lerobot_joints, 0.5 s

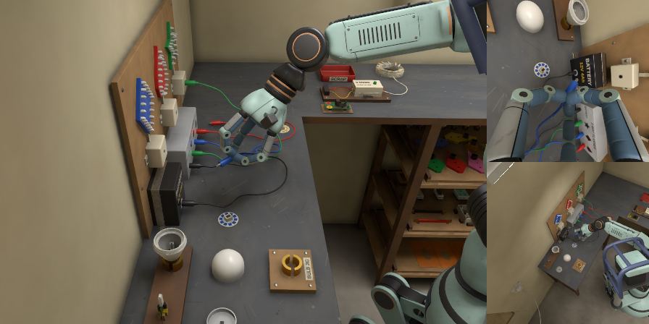R joints -31 -4 97 23 45 9, 448 329 979, 25 58 -77, 95 2 32, 0, tips 0 -10 133, 5 2 131, -7 6 134. Torso joints 24. Base. Camera 11 797 1452, 52 -60 -60, -76 -65 0
{"j1.pos": -30.6, "j2.pos": -3.7, "j3.pos": 96.6, "j4.pos": 23.0, "j5.pos": 45.3, "j6.pos": 8.8, "grip.pos": 0, "thumb_x.pos": 0.0, "thumb_y.pos": -10.1, "thumb_z.pos": 133.1, "index_x.pos": 5.2, "index_y.pos": 1.8, "index_z.pos": 130.9, "middle_x.pos": -6.6, "middle_y.pos": 5.9, "middle_z.pos": 134.1, "t1.pos": 23.8, "forward.pos": 0.0, "left.pos": 0.0, "turn_left.pos": 0.0}

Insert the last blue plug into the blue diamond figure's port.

{"j1.pos": -42.0, "j2.pos": 0.6, "j3.pos": 90.5, "j4.pos": -11.0, "j5.pos": 38.4, "j6.pos": 62.1, "grip.pos": 0, "thumb_x.pos": 0.0, "thumb_y.pos": 1.3, "thumb_z.pos": 125.0, "index_x.pos": -6.3, "index_y.pos": -3.8, "index_z.pos": 121.7, "middle_x.pos": 7.9, "middle_y.pos": -4.6, "middle_z.pos": 120.7, "t1.pos": 23.8, "forward.pos": 0.1, "left.pos": 0.0, "turn_left.pos": 0.0}
